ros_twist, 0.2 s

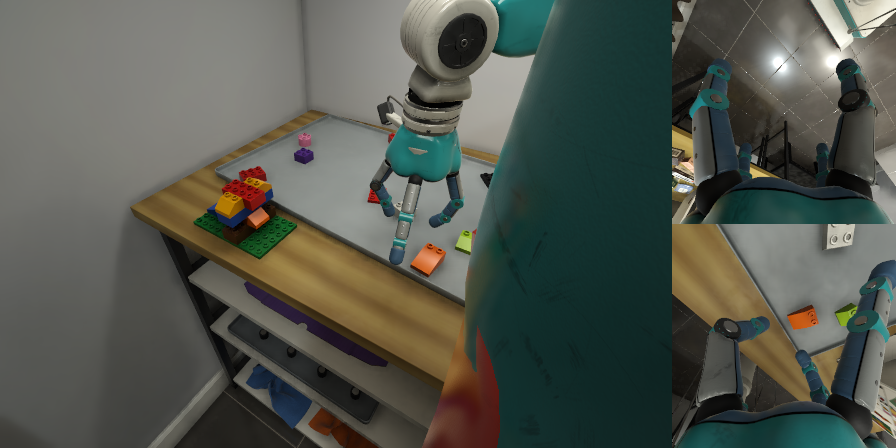R 216 -418 105, 0 -3 -100, -98 -18 0, 45, tips 0 -30 123, 94 0 110, 0 29 123, -96 0 109. L 99 518 186, 0 0 -100, 0 -100 0, 126, tips 0 73 123, 73 0 123, 0 -73 123, -73 0 123. Base. Head -58 40. Camera 121 -72 375, 41 -65 -64, -85 -53 0

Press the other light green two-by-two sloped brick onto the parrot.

right_twist: {linear: {x: -0.161, y: -0.202, z: -0.078}, angular: {x: 0.05, y: -0.01, z: -0.77}}
right_gripper: {position: 0.046}
right_thumb: {thumb_x: 0.000, thumb_y: 0.000, thumb_z: 0.000}
right_index: {index_x: 0.000, index_y: 0.000, index_z: 0.000}
right_middle: {middle_x: 0.000, middle_y: 0.000, middle_z: 0.000}
right_ring: {ring_x: 0.000, ring_y: 0.000, ring_z: 0.000}
left_twist: {linear: {x: -0.002, y: 0.000, z: 0.000}, angular: {x: 0.00, y: 0.00, z: 0.00}}
left_gripper: {position: 0.126}
left_thumb: {thumb_x: 0.000, thumb_y: 0.000, thumb_z: 0.000}
left_index: {index_x: 0.000, index_y: 0.000, index_z: 0.000}
left_middle: {middle_x: 0.000, middle_y: 0.000, middle_z: 0.000}
left_ring: {ring_x: 0.000, ring_y: 0.000, ring_z: 0.000}
cmd_vel: {linear: {x: 0.000, y: 0.000}, angular: {z: 0.00}}
head: {pan: 0.00, tilt: 0.00}
